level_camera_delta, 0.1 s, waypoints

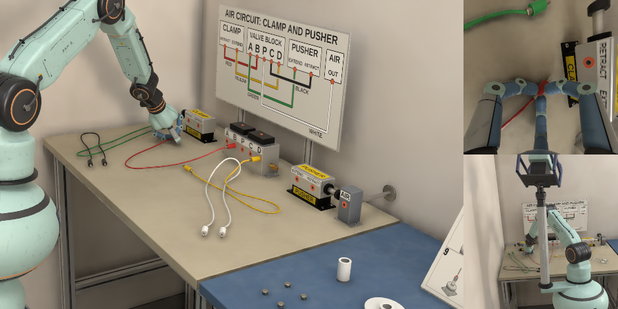R -156 663 1975, 34 80 49, 94 -29 -16, 13, tips 0 -14 133, 13 8 133, -13 8 133. Base. Camera 671, 2 34 94, 100 -4 0

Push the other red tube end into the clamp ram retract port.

R500507501500499500487t500502497i494496495m504497496 B499500500
